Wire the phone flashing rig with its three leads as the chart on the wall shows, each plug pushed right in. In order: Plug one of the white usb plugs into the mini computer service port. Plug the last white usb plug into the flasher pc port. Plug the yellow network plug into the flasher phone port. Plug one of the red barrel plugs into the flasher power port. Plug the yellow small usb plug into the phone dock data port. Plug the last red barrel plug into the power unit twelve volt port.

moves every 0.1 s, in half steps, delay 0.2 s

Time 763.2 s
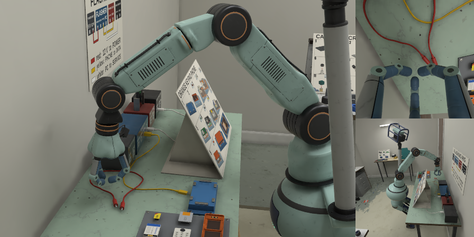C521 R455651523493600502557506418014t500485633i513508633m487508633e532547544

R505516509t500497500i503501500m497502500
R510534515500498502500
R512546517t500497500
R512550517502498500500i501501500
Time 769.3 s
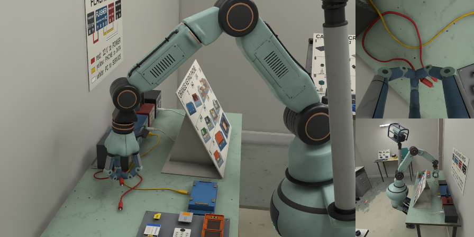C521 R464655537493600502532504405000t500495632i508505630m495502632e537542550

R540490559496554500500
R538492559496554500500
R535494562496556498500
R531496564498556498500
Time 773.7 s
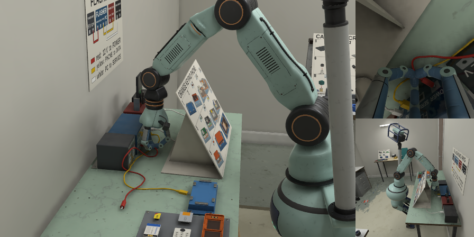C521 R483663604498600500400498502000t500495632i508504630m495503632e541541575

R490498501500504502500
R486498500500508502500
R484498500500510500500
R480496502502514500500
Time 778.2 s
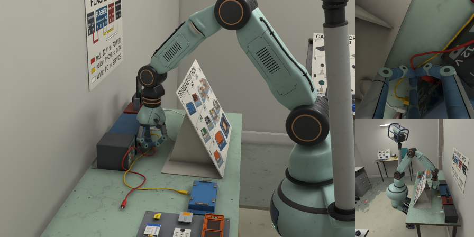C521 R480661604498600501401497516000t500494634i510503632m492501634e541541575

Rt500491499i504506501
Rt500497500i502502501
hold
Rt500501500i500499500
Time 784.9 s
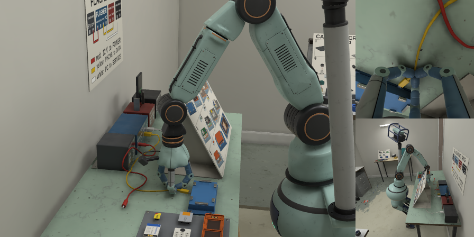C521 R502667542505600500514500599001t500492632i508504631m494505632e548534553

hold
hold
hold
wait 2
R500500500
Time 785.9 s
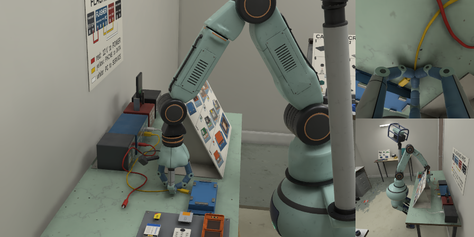C521 R502667542506600500514499599000t500492632i507504631m494505632e548534553

R500466500i489494491
R500474500t500510493i488493490m513491489
Rm514491488
R500498500
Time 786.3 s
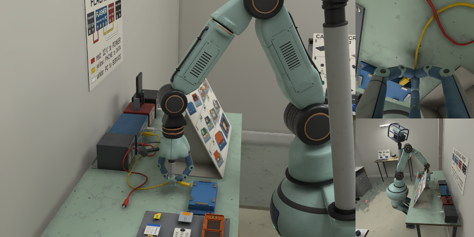C521 R502660542505600500514500599001t500492633i508504632m494505633e553531554

hold
hold
R497490508498486500500
R490482515498470500500
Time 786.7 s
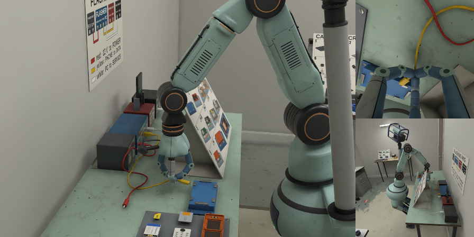C521 R502659542505600500514499599001t500492633i508504632m494505633e554530554

R485480524498456502500t500511492
R480482530498442502500i487493489
R480482536498434502500t500512491i485491487m516489485
R480486536498434500500t500514490i484490485m518488483
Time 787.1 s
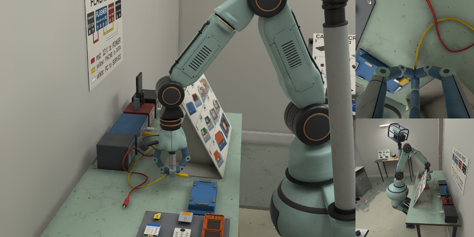C521 R499656546505600499488501599001t500492632i508505632m494505633e556530555

R480486538498432500500t500515488i482489483m520487481
R479488540498432502500t500516487i481489481m521487479
R479488542498432502500
R479488544498432502500
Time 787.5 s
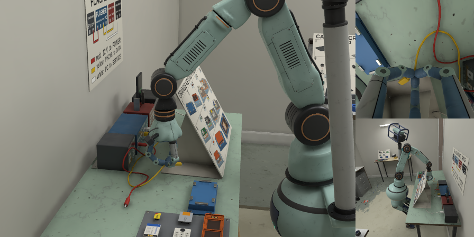C521 R495652554505600499442503581000t500492633i507505632m494504633e555530557

R478488548498434502500t500516487
R482490550498436502500
R484492555500438502500
R485492561500442502500i481488481
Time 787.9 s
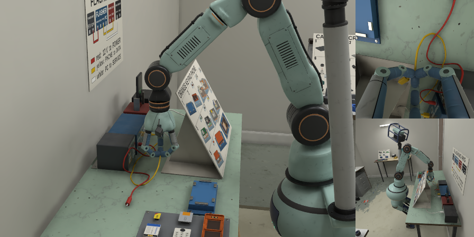C521 R490650564504600499410504543000t500492632i507505632m494504633e554530560

R488492571500448502500
R491492581500454502500
R496494588500464502500
R497494594502474504500
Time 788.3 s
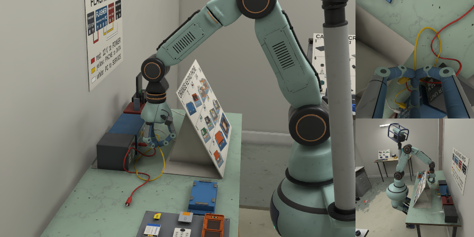C521 R487648579502600498400502502000t500492632i507505632m494504633e553532563

R501494601502484504500
R503492599502490502500
R503490601502494502500
R503490599502496502500
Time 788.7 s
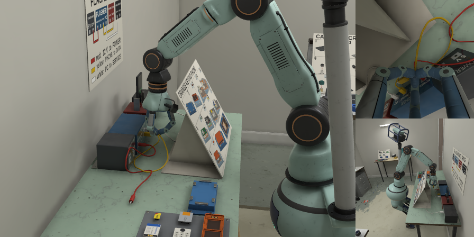C521 R486647597500600498401500486000t500492632i507505632m493504633e551533569

R502490603502496502500
R500492603502494502500
R503494599502486502500
R506498593502476502500
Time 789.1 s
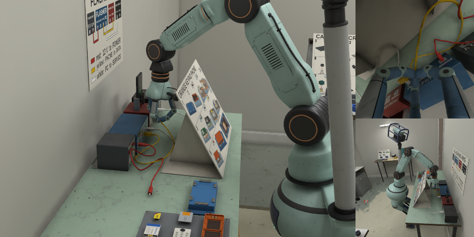C521 R486645622498600498402498481000t500492632i507505632m493504633e549536578

R508504587502466504500
R513510580504456504500
R514516568506448505500
R517520560504444504500
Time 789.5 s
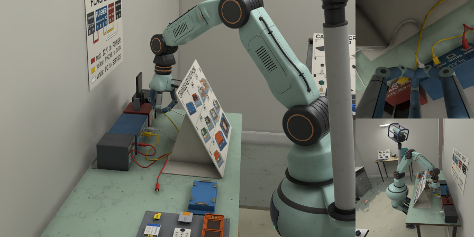C521 R488645642496600497408495461000t500492632i507505632m493504633e546542588

R518522556504440504500
R518524550506438505500
R519526546507436505500
R517526542508436503500
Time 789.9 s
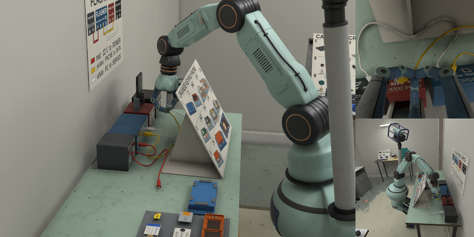C521 R491649655494600497434494426000t500492632i507505632m493504633e546547596

R518526540506438503500
R516528538506440505500
R512528534506448505500
R509526525506458503500
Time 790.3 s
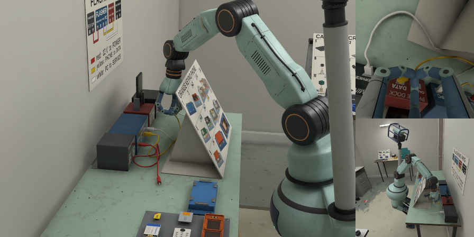C521 R494654663492600498470496405000t500492632i506505632m493503633e546551603

R504522519504470502500t500515488i483489483m520489481
R499518512504480500500t500513490i485490486m519490484
R497510506502490500500t500510493i490492490m514493489
Rt500508495i492493493m512494492
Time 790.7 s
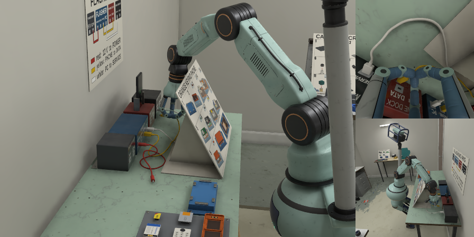C521 R496661670490599498504498400000t500492632i506505632m493503633e545555607

hold
Rm512494491
Rt500509494i491493492
Rt500509493i491493491m513493490
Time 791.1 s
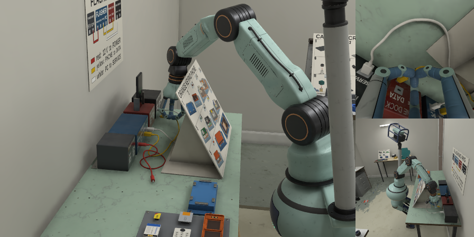C521 R496661670490599498507499400001t500492633i507506633m493503634e545556608

Rt500510493i490493491m514493489
Ri490492490
Ri489492490
Rt500511492m515492488
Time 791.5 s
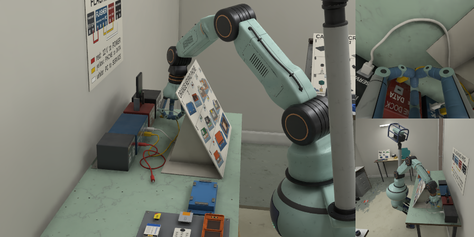C521 R496661670490599498506499400001t500492633i507506633m493503634e545556608

Ri489492489
Ri488491489
Rm516491487
Rt500512491i487491488
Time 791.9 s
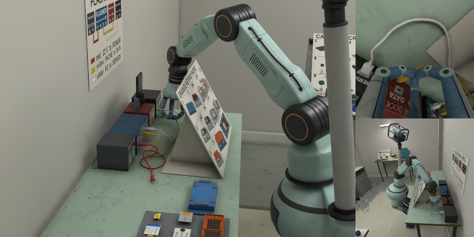C521 R496661670490599498506499400000t500492633i507506633m493504634e545556608

Rm517491486
Ri487491487
hold
hold
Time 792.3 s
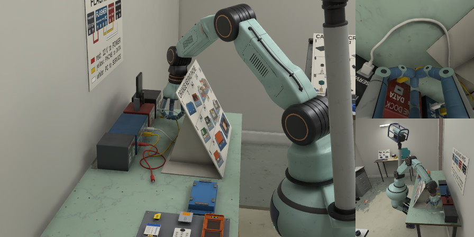C521 R496661670490599498506499400000t500492633i506506633m493504633e545556608

R498500500498490502500m517490485
R496498500493484505500t500513490i486490486m518490485
R494496499491482505500
R494496497493480505500m518490484
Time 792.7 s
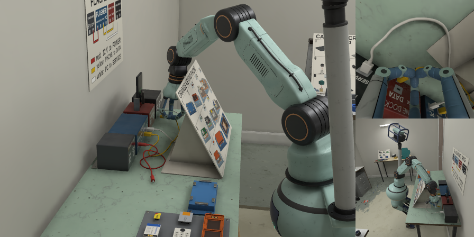C521 R496661670489599496511498401000t500492633i506506633m493504633e545556608

R494496499493480507500
R496498500493484507500i485489485
R494500497496490504500t500514489m519490483
R492502497
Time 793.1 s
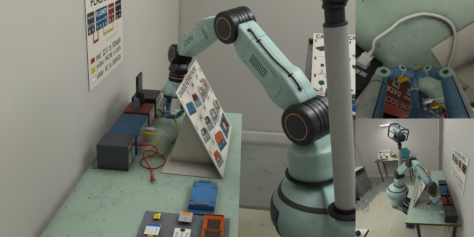C521 R494660669485598489525493403000t500492633i506506633m493503633e545558611

R490502497
R492502497i484489484
R492502497m520489482
R494502499
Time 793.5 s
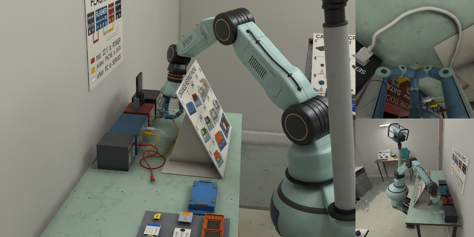C521 R492661669485598487528492404000t500492633i506506633m493504633e545559612

R494502501t500515488i484489483
R494500501i483488483m521489481
hold
Rt500516486i482487480m522487478
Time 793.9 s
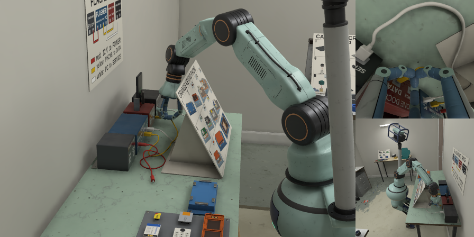C521 R491661668485598487528492404000t500493633i506506633m493504633e544560612

Rt500517486i481487480m523487478
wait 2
R494500501500498500500
R490498503500496500500
R488498503500494500500i481487479m523487477
R486498502500492500500
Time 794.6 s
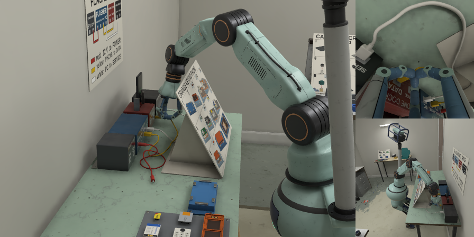C521 R491661669485598487529492405000t500493633i506506633m493504633e544560612

R484500502500494500500
R482500502
hold
hold
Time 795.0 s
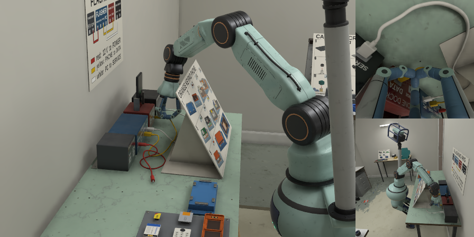C521 R490661669486598486533491406000t500494633i506506633m493504633e543562613

hold
hold
R494500499
R498500500
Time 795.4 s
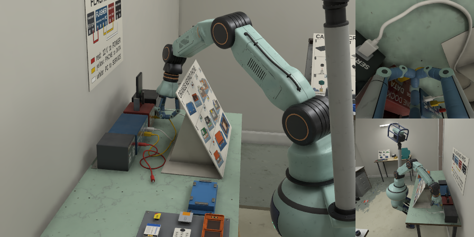C521 R489661669486598486533491406000t500494633i506506633m493505633e543562613

R502500500
R504500498
hold
hold
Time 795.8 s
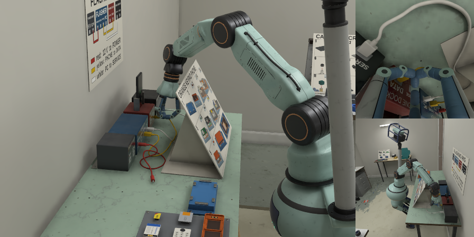C521 R490661669485598486533492406000t500493633i506506633m493504634e543562612

hold
hold
R502500500
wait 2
R502500498m523486478
Rt500510490i487490485m516490484
Rt500498497i499497495m503498494
Rt500490499i509503499m492505499
Rt500489500i510504500m491506500
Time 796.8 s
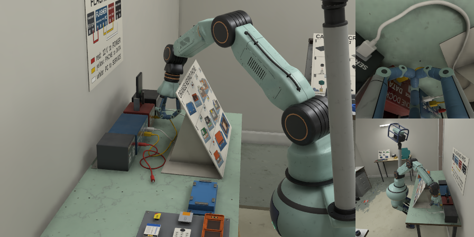C521 R490661669485598486533492406000t500492633i506506633m493504633e544561612

Rt500490501i511505502m490507501
Rt500496501i506503502m495503501
Rm499501500
Rt500501500i499500500
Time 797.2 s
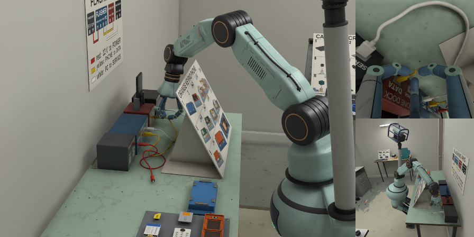C521 R490661669485598486533492406021t500481633i516509632m484509632e544561612

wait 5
R500496500
R504480502
R506462499
R506444481502498500500
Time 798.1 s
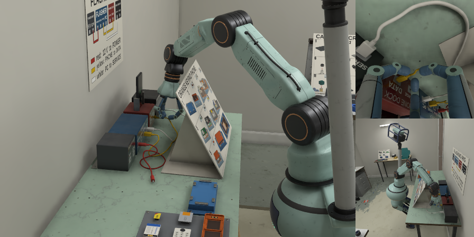C521 R490660669485598486533492406021t500481633i516510633m484509632e544561612

R503438458502498498500
R498454427502498496500
R493478403504496496500
R488492390504496496500
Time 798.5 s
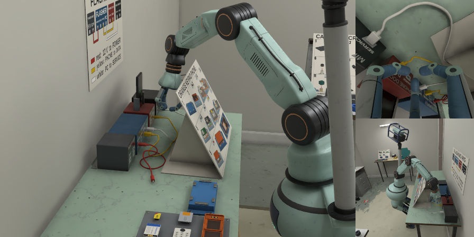C521 R491649664486598487534493406021t500481633i516510633m484509632e546553606

R486498390505496494500
R486502392505496494500
R486502392502496496500
R486502392502496496500
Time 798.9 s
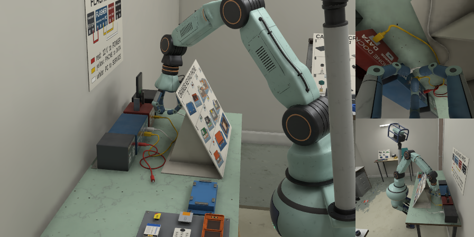C521 R490647645488599490536495407021t500481633i516510633m484509632e548542591

R486504392502496496500
R484504390502498496500
R486502392502498496500
R486502390504496496500
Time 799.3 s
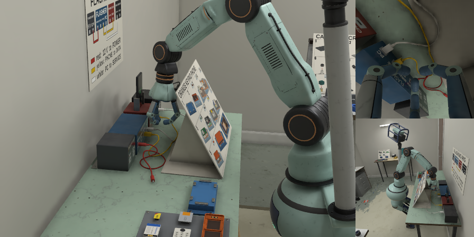C521 R487647618492599494539498408021t500481633i516510633m484509632e550536578

R486504390505496494500
R484504392
R484502392502498496500
R488502396502496496500
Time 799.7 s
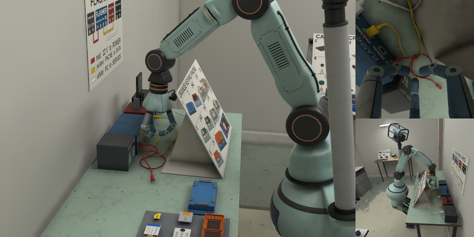C521 R484648594495600498541500409021t500481633i516510633m484509632e552533568

R487506400502496496500
R488508414502498496500
R490512428
R493516451500498498500
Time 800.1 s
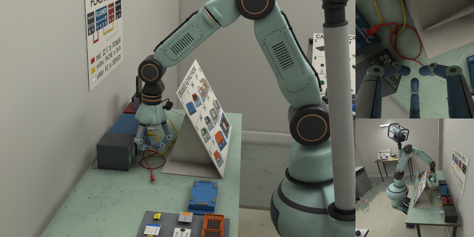C521 R481649571498600501543502410021t500481633i516510633m484509632e551532562

R497520470
R498514486
hold
R500500500
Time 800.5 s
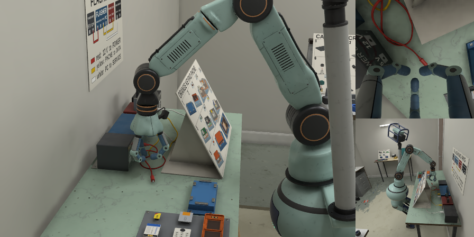C521 R480651560500600503544502410021t500481633i516510633m484509632e548534558

hold
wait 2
R498500500
hold
hold
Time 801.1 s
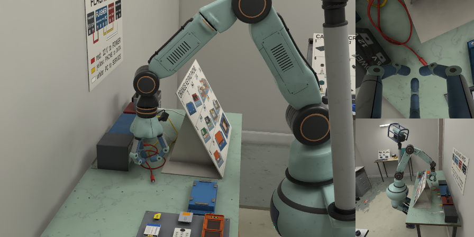C521 R480652559500600502544502410021t500481633i516510633m484509632e548534558

hold
R503514506
R507530513
R510544517
R510550517500498500500
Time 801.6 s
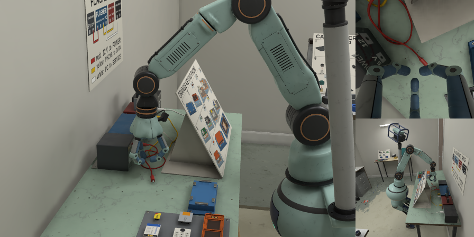C521 R480654559500600502544502410021t500481633i516510633m484509632e547534558

R507546511
R504538504
R500528502
R500520500
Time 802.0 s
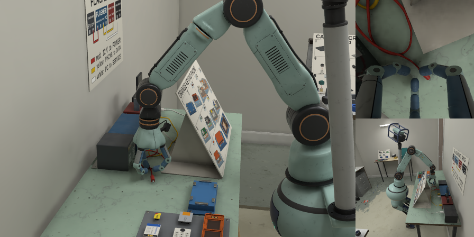C521 R482664563500600502545502411021t500481633i516510633m484509632e542538560

hold
Rm500500501
Ri501500501
hold
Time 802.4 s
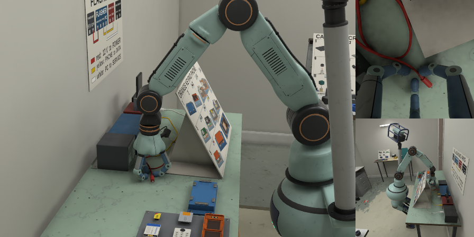C521 R482667563500600502545502411020t500482632i515509632m484509632e540539560

Rt500505500i497498501m503498501
hold
Ri496498501m504498501
Rt500504500i496498500m504498500
Rt500504500
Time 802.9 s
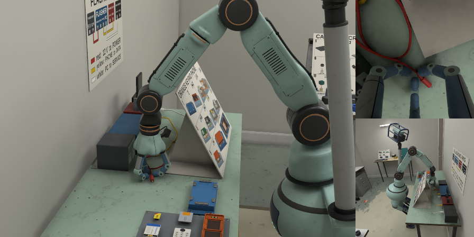C521 R482667563500600502545502411015t500485632i514508632m486508632e540539560

Ri496498501m504498501
Rt500504501
Rt500504501i496497501m504498501
Rt500505500i496497500m504498500
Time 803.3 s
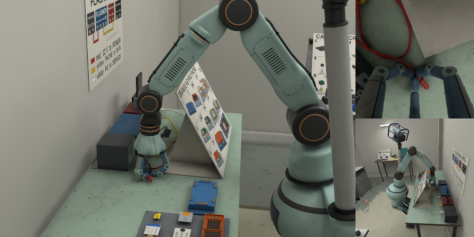C521 R482667563500600502545502411006t500489632i510506632m490505632e540539560

Rt500506500i497498500m505497500
Rt500506499i499499499m506497499
Rt500501499
R500508500m506497499
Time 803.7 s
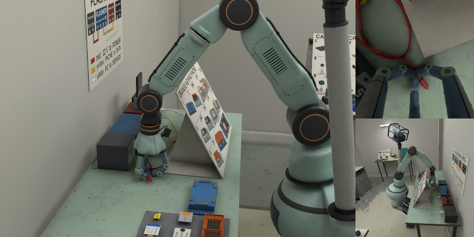C521 R482667563500600502545502411002t500493634i510506634m492504634e540539560

Rm506497499
Ri499499499
Rm506498499
Rt500507495i491495494m509496493
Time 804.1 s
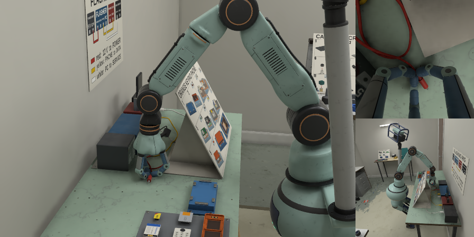C521 R482667563500600502545502411001t500493633i511506633m494502633e540539560

Rt500513490i483491486m516492485
Rt500517486i478488480m521489478
hold
hold
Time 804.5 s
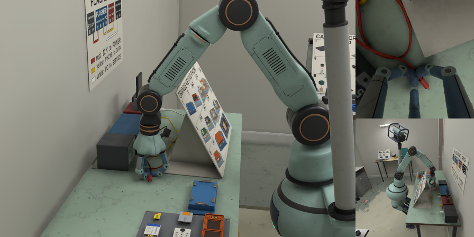C521 R482667563500600502545502411000t500493633i510506633m495502633e540539560

Rm521489480
hold
hold
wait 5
R500500500
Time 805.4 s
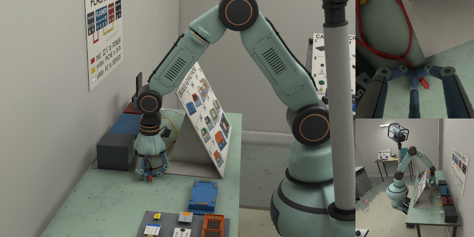C521 R482667563500600502545502411000t500494632i509505632m495502632e540539560

R500492500
R500480500
R500470500t500513490i484491486m518491485
R502466500t500509494i488493491m513494490
R500468500t500508495i490495493m511495492
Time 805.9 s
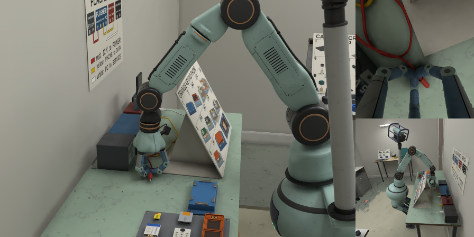C521 R482665563500600502545502411000t500494632i509505632m495502632e541538560

R500482500
R500494500
hold
hold
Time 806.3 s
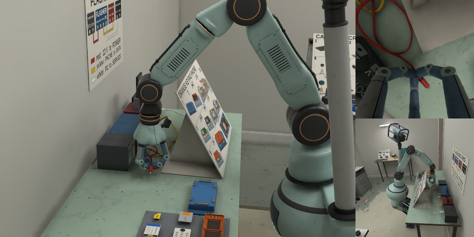C521 R482659563500600502545502411000t500494633i510505633m494502633e545536560

R499486506498512500500
R501474512498524500500
R501472522500540500500
R501476526500554500500
R500476532500562500500t500509494i488493491m513494491
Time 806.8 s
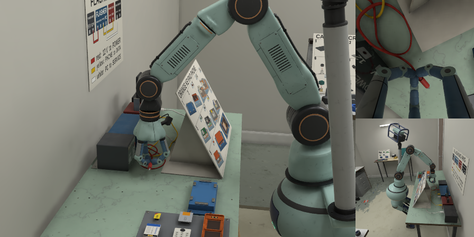C521 R482656564500600501536501407000t500494633i510505633m494502633e547535560

R502478534498564500500t500510492i486492489m515493488
R500478534498566500500t500512491i484491487m517492486
R498480534500564500500t500513489i482490484m519490483
R498486534500566500500t500515488i481489482m520489481
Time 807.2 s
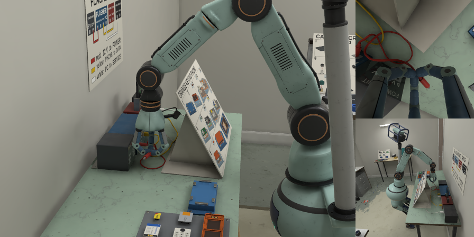C521 R482651571500600501493501400000t500494633i510505633m494502633e549533562

R498492532500568500500t500516486i479488480m522488479
R503504530500566500500
R507518525500566500500
R510530521500564500500
